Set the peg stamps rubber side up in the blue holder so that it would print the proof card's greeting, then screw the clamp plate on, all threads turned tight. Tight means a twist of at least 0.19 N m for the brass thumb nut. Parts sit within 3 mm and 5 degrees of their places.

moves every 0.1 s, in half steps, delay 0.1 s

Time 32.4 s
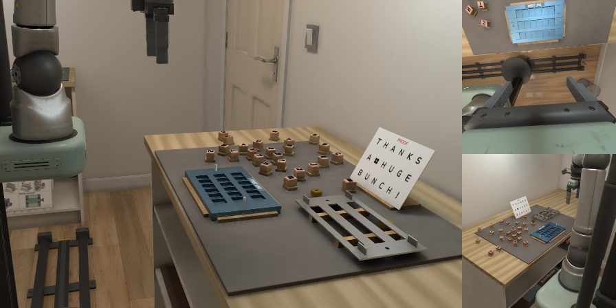C519 R465533478500600500531500405110e393456531

hold
B500495500
B500482500
B500466500
B500456500
B500455500
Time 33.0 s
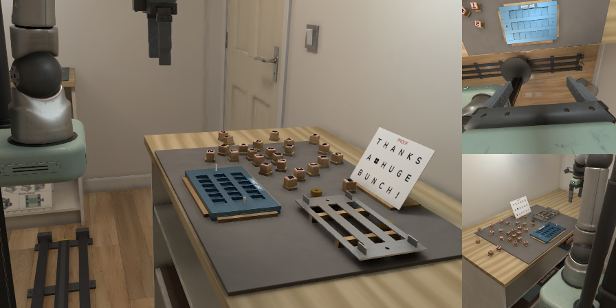C519 R468533468500600500531500405110e395456524

B500463500
B500479500
hold
hold
hold
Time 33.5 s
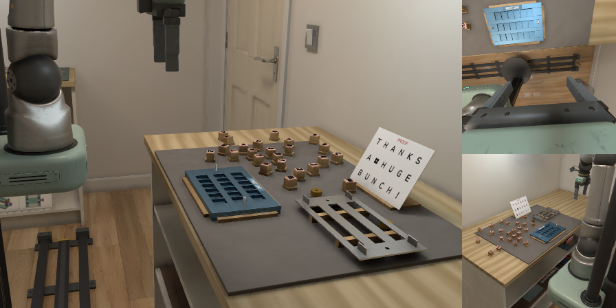C519 R472533456500600500531500405110e400456508

hold
hold
R506508517500492500491
R513518538500482500481
R526532571500466500500
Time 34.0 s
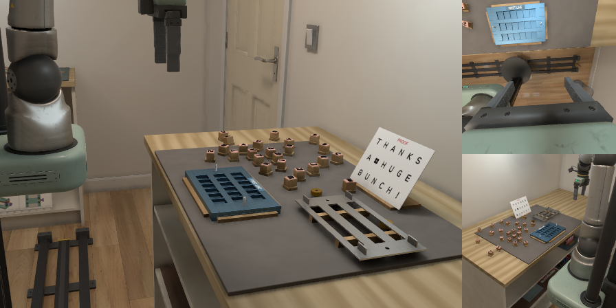C519 R472534459500600500535500406091e400456509

R536546602500452500491
R543564621500444500500
R545582628500440500490
R545602628500438500500
R546614630500438500490
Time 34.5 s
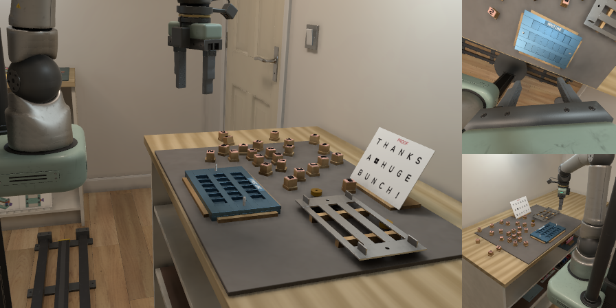C519 R483551488500600500575500434072e402456512

R546620630502440499500
R546620630502440499491
R548606630502438499500
R548590630501438497491
R546572624501442497500
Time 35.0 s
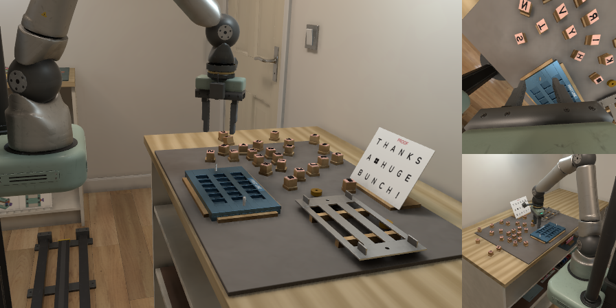C519 R496582524499600500599501487044e426463510

R540556613500448500490e580546519
R530538583500462500500
R518522549501476497500
R510508522
R504502505500498500500
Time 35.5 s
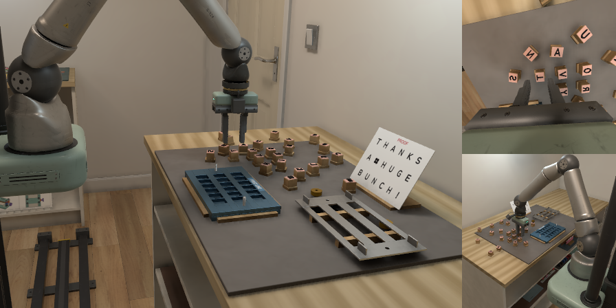C519 R504594547500600500597500524034e444474515

R502500499
hold
R500502500
R499512498
R499524498
R500532500
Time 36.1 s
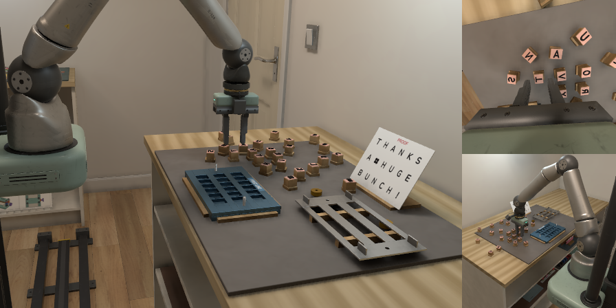C519 R504595547500600500597500523034e446475515

R500536500
R500532500
R500524500
R500514500
R500504500500500500466
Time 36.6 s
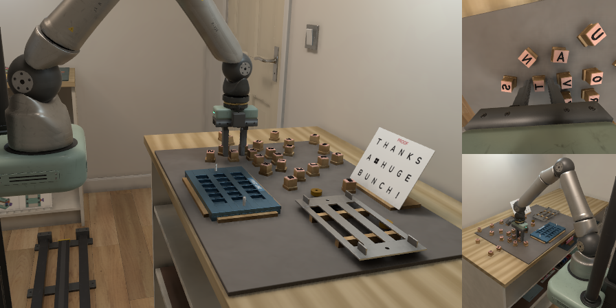C519 R504603547500600500597500523034e450479516

hold
hold
hold
R500498500
R500490500
R501478497502502499500
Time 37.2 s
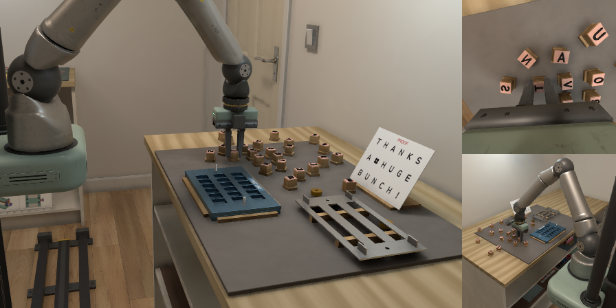C519 R504603547500600500597500523019e451479516

R502462487501514497500
R504456473500532500500
R508468455498556501500
R513484439500576500500
R514494428500588500500
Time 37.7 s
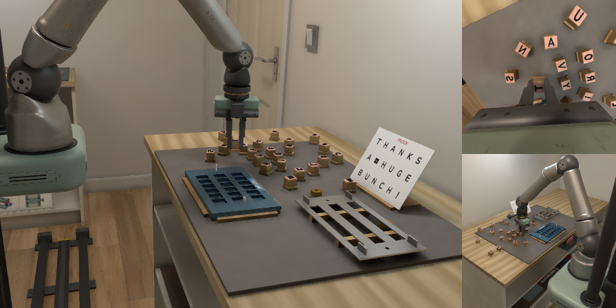C519 R505595543500600500600500506019e445474515

R513498424500594500500
R514500423500596500500
R514500423500594500500
R514502423500594500500
R512502422500596500500
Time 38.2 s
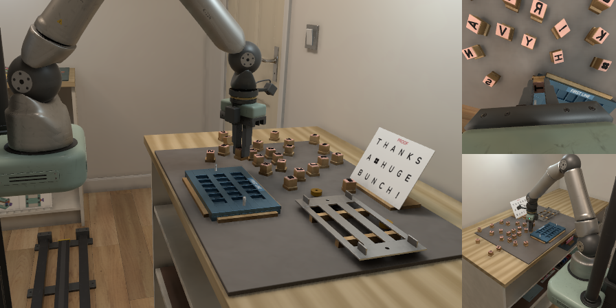C519 R509594521500600500563500422019e443473513

R514502422498596501500
R514504423498594501500
R513504426500594500500
R513502424500596500500
R514502422499596498500
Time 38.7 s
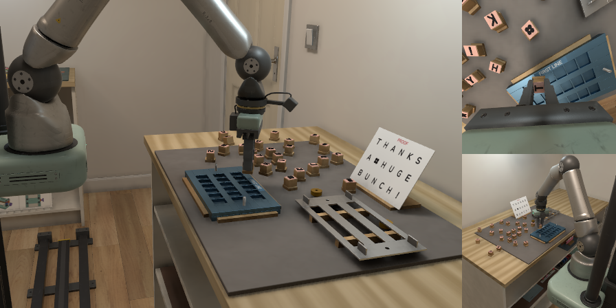C519 R512595500500600500477500403019e446475512

R513504424500594500500
R512502429500588500500
R513502437500578500500
R510502454499558498500
R505502471497536499500
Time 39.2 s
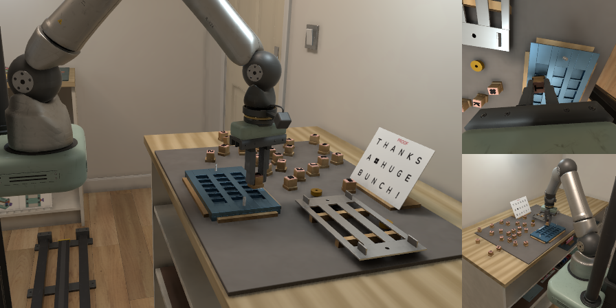C519 R516595480500600500411500454019e452480510

R502500487498516501500
hold
R500500500500500500500
hold
hold
R501508502502500499500
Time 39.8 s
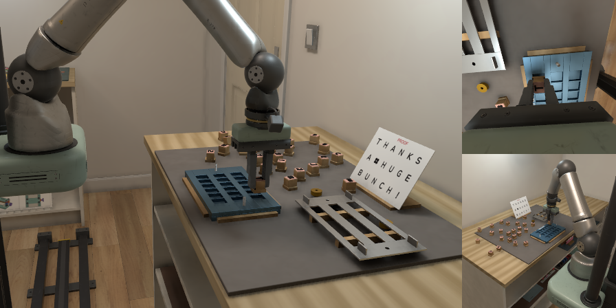C519 R516596476500600499405500469019e453482510

R501516504
R501522502
R498522501
R497516499
R497512499
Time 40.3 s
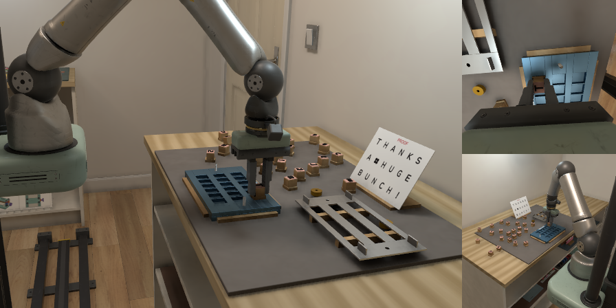C519 R516600476501600500405501469019e455483509

R498508501501502502500
hold
hold
R498500501500500500512
hold
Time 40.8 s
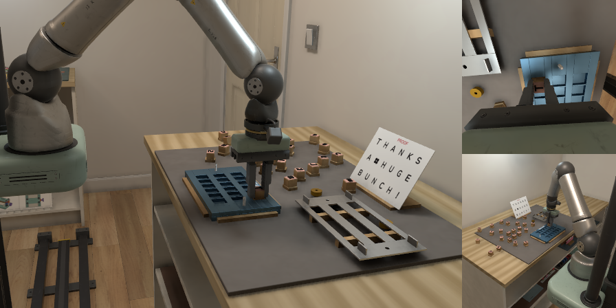C519 R516601476500600500405500470019e455484509

hold
hold
hold
R500488500
R500474500
R502460506
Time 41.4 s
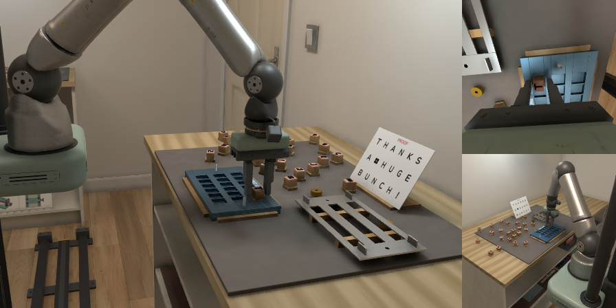C519 R516600476500600500405500470031e455484509

R506456519500504500500
R515468550500510500500
R525486580500516500503
R534496607500522500500
R538500625501528502500
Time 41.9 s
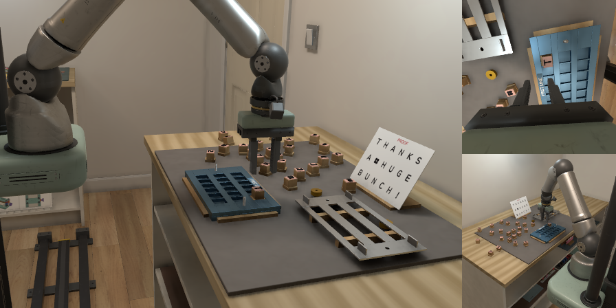C519 R520592489500600500402500479034e452480516

R541502634500528500500e511514564
R541504634500528500500
R538504633500528500500
R540504632500528500500
R540504632502530499500
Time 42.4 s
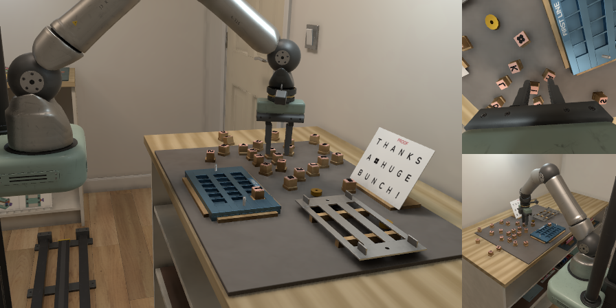C519 R531592525500600500400500505034e455485534

R539506630502530499500
R538506625500526500500
R534504613499524498500
R526502584499518498500
R515502552500510500500
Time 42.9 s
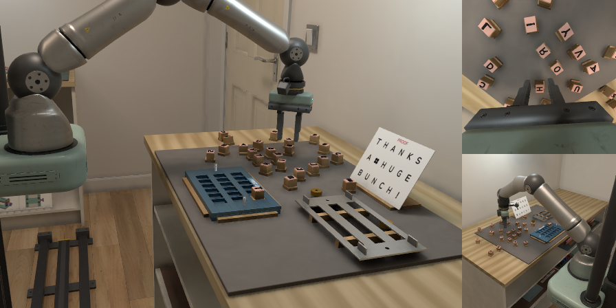C519 R541593556500600500404500529034e459496552

R508502523502506499500
R503500508
hold
hold
R499512498
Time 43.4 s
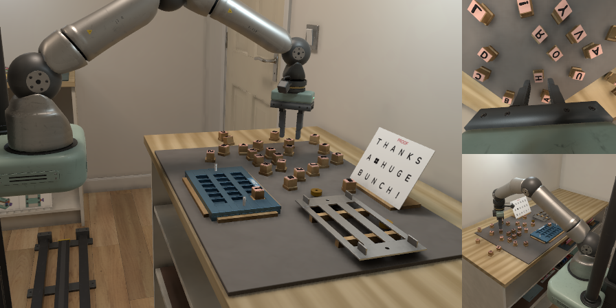C519 R543594563500600500406500534034e460499555

R501524497
R501534497
R500536500
R500532500
R500524500
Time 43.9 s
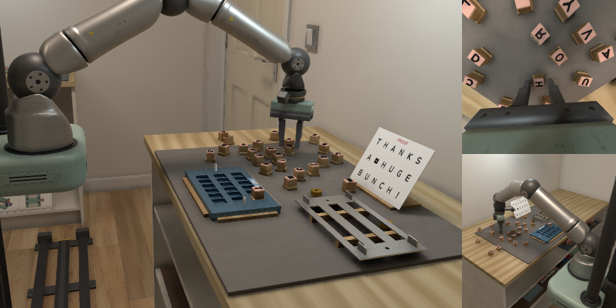C519 R543601563500600500406500534034e462502555

hold
R500504500500500500466
hold
hold
hold
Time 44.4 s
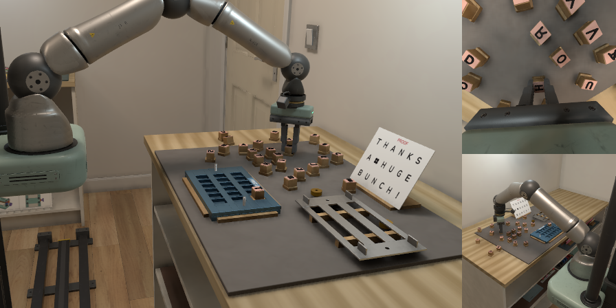C519 R543604563500600500406500534019e463504555

R500498500
R500486500
R498472494500498500500
R492454475500494500500
R483444449500488500500
R470454415500480500500
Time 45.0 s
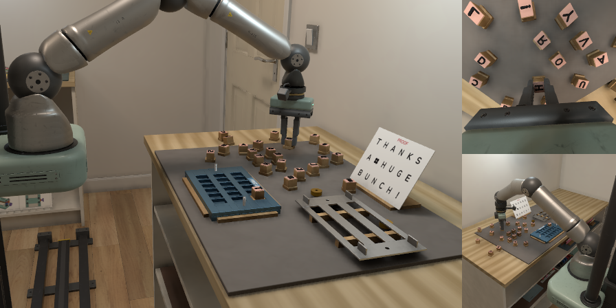C519 R542596559500600500405500531019e461500554

R460474387500474500500
R456490374501472502500
R454498370499470503500
R454504368498468501500
R454504368500468500500
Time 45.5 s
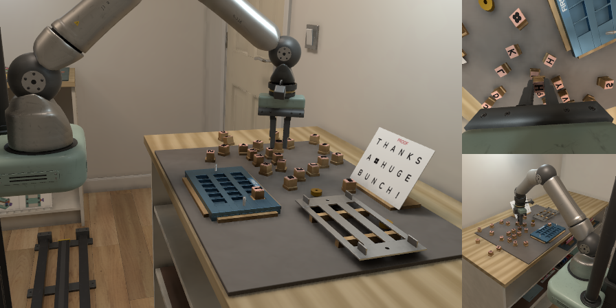C519 R532591531500600501400500508019e455485539

R454504368500470500500
R454504370500470500500
R457504377500470500500
R460502387498474501500
R470502417498480501500
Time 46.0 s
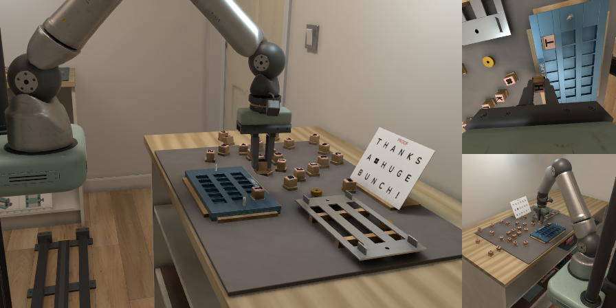C519 R518592492500600501403500477019e451479520

R481500449500488500500
R492500477500494500500
hold
hold
hold
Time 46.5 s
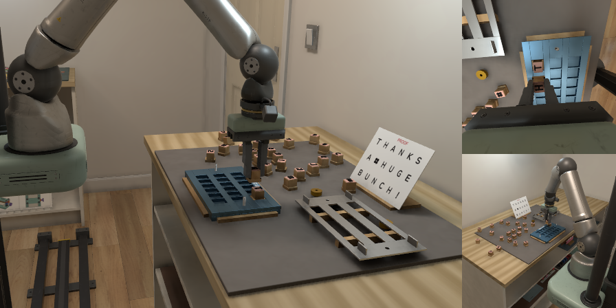C519 R514592482500600501405500469019e449478513

hold
R500508500
R500518500499502503500
R502526499
R502528499
R500526500
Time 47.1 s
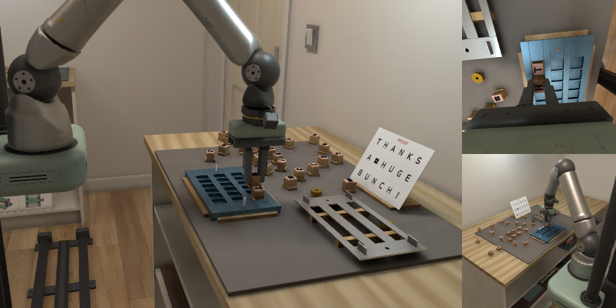C519 R514597483499600500405499470019e452480513

R500522500
R498516501
R497510499
hold
hold
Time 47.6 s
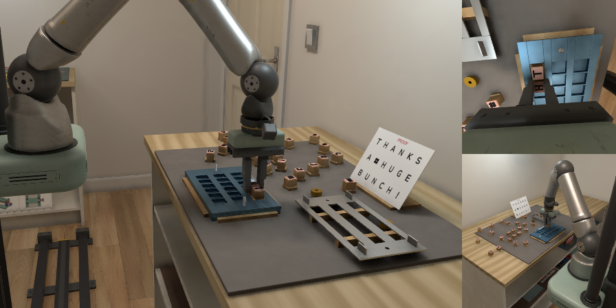C519 R514601482499600500405499470019e454482512

R500502500500500500512
hold
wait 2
R500498500
R500488500
R501476502
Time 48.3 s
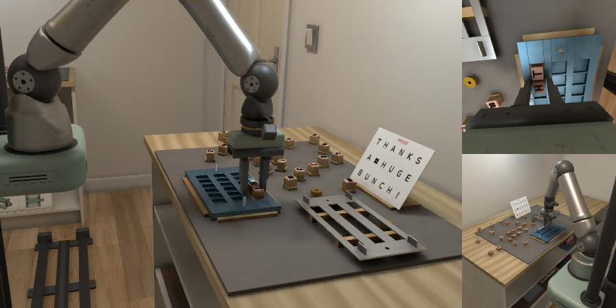C519 R514601482499600500405499470031e454482512

R501462510500504500500
R508456525500510500500
R518468555500518500500
R529484585500526500503
R534494609500534500500
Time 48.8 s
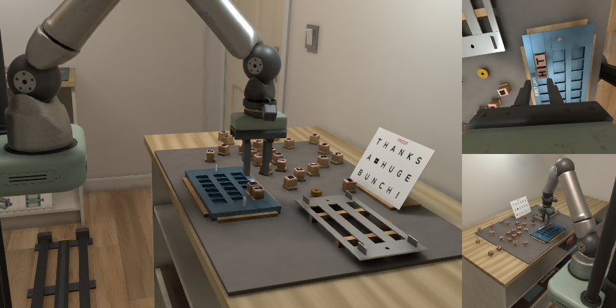C519 R516592489499600500403499477031e450479517

R536500619500538500500
R539502624500540500500
R539502624500542500500
R539502624500542500500
R539504622500540500500
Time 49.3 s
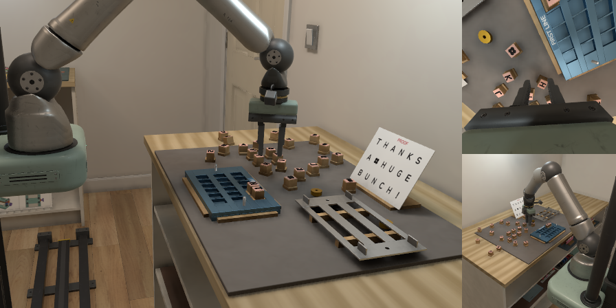C519 R526592521499600500401499513034e453483535

R539504622500540500500
R539504624499540498500
R539504624499540498500
R539504622500540500500
R536504614502538499500
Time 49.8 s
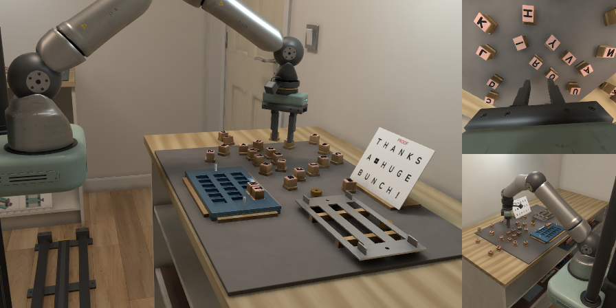C519 R536593551500600500411500546034e456494554

R532504601502534499500
R523502575500524500500
R515502546499516498500
R506500519
R502500506
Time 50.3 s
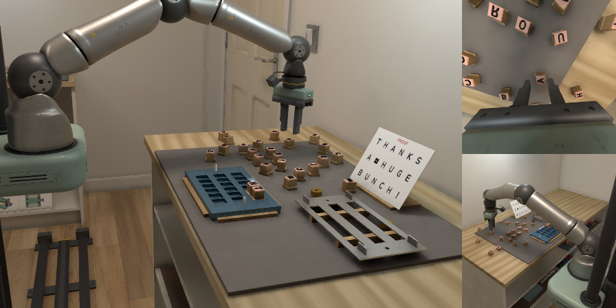C519 R545594578499600500429500571034e460507564

hold
hold
R499512498
R499524498
R500534500
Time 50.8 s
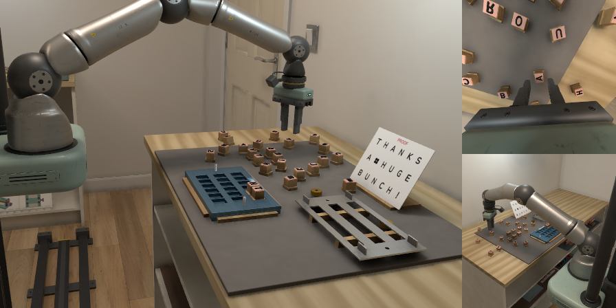C519 R545594579500600500430500571034e460507564

R500538500
R500532500
R500524500
R500512500
R500504500500500500466
